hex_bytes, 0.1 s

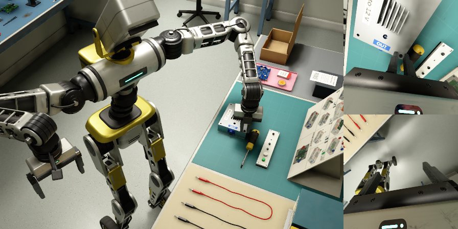R -318 806 553, 0 100 0, -76 0 -65, 110. L 281 1100 1000, 0 100 0, 98 0 -18, 15. Base. Camera 2005, -2 71 70, 100 2 0

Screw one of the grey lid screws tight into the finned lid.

8008008008008008000008047FE801800800809FF3800800800
